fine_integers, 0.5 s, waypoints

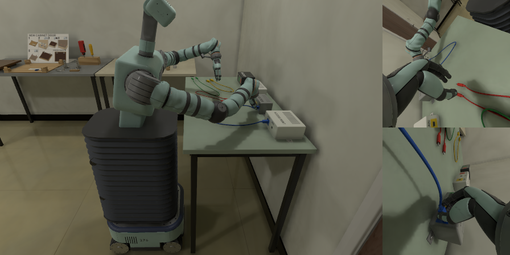R 638 143 838, 50 4 -87, -2 100 4, 9, tips 14 30 105, 21 51 106, 5 51 106. L 441 349 940, 10 1 -99, -15 99 0, 26, tips 13 -20 104, 20 -59 105, 5 -59 105. Base. Camera 256 -970 1343, 2 87 -50, 100 -2 0
63799,14273,83807,-146,26208,589,923,1379,2961,10451,2058,5144,10609,458,5144,10617,44144,34876,94042,-2236,30311,108,2625,1253,-2018,10448,1951,-5907,10508,485,-5898,10524,0,0,0

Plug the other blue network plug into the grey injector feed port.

63844,14195,83813,-94,26187,555,1336,1420,2724,10483,2017,5439,10614,535,5433,10649,44118,34864,94072,-2231,30304,113,2633,1242,-2024,10451,1948,-5955,10527,482,-5905,10520,-32,5,4
